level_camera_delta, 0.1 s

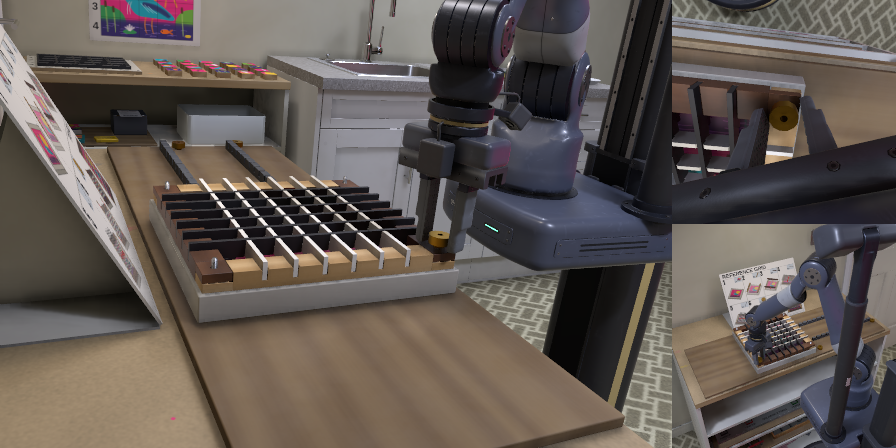R 143 249 690, 0 100 1, 73 1 -68, 33. Base. Camera 329, 3 34 94, 100 -9 0

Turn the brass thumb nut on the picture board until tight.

R499500500500500500467 B500500500
